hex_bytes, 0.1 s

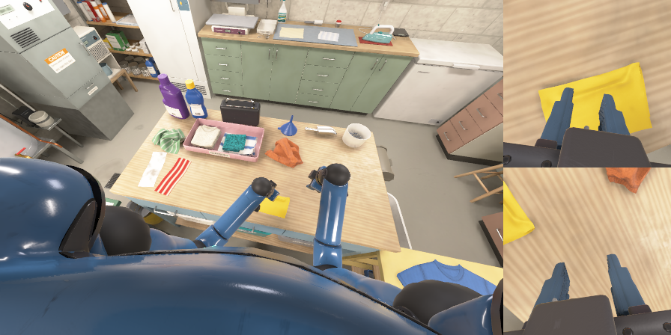R 277 677 346, 3 93 37, 53 -32 78, 47. L 97 772 335, 27 92 30, 73 1 -68, 33. Base. Camera 851, 0 85 53, 100 0 0

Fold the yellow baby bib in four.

7EA8177CC7E87EE82779D7D483C82084681874BA66800800800
